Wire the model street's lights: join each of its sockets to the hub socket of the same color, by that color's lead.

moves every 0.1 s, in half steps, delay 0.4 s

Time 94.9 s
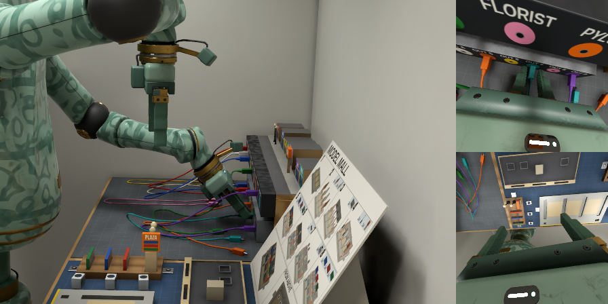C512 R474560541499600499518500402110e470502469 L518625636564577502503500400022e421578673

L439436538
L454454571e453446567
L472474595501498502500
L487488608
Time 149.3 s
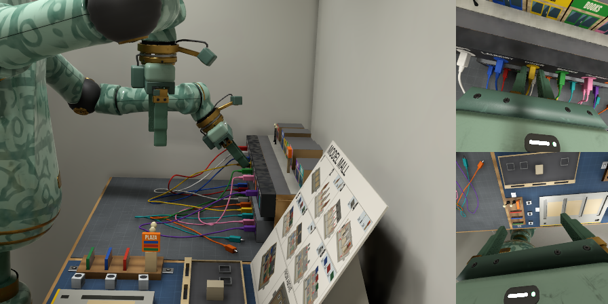C512 R474560541499600499518500402110e470502469 L519605674564577502502500400022e413566690

hold
L481484499
L465472495
L452470482500504500500
L452478458500510500500e471484522
L466490427500518500500
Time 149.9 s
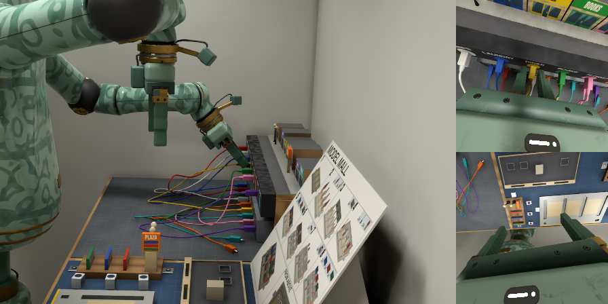C512 R474560541499600499518500402110e470502469 L519605674564577502502500400022e413566690

L484498401498526501500
L493500386498530501500
L496498386500530500500
L493500386500530500500
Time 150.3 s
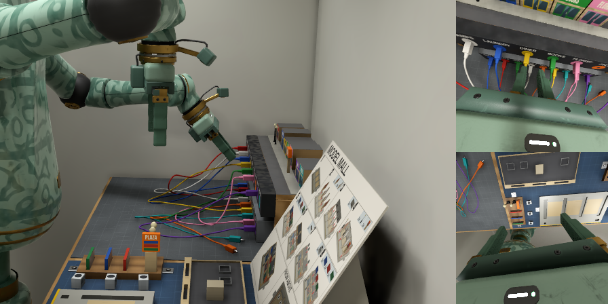C512 R474560541499600499518500402110e470502469 L509599669565576499498500400022e407563695

L493500388500530500500
L494500387500530500500
L494500387500530500500
L494500387498530501500
